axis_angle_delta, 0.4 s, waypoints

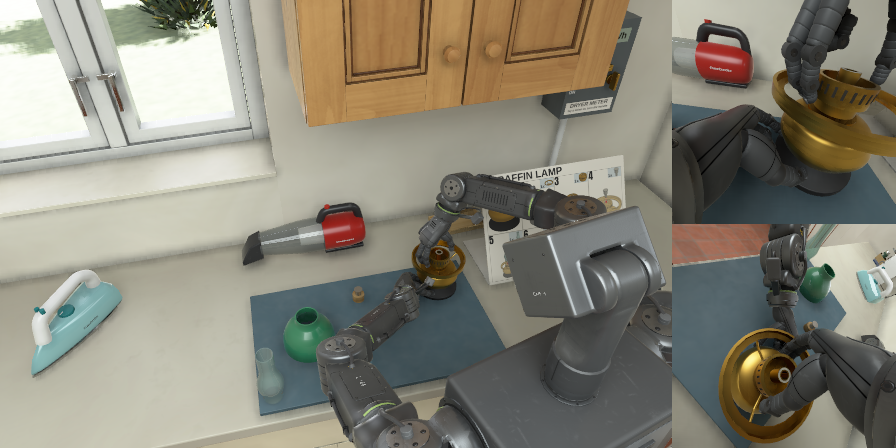R 610 -212 128, -1 -26 -97, 1 97 -26, 65, tips 13 1 105, 20 78 105, 5 78 105, -8 33 55, -18 33 49. L 608 -171 32, 6 -77 -64, -100 -7 -1, 33, tips 16 -8 104, 15 -71 105, 6 -37 61, -9 -34 55, -18 -33 49. Base. Camera -164 398 1030, 71 -30 -63, -42 -90 -5

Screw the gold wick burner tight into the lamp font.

right position: 0.1 -0.1 -0.1; rotation: -0.18 0.07 0.98 0.5; gripper: 6.2; thumb: 0.0 0.2 0.0; index: 0.0 -0.3 0.0; middle: 0.0 -0.3 0.0; ring: 0.0 0.0 -0.1; little: 0.0 0.0 0.1
left position: 0.0 -0.1 -0.7; rotation: 0.75 0.64 -0.19 0.6; gripper: 3.0; thumb: -0.3 -0.1 0.0; index: -0.2 0.1 0.0; middle: 0.0 0.0 -0.1; ring: 0.0 0.0 0.0; little: 0.0 0.0 0.0
base: 0.0 0.0 0.0
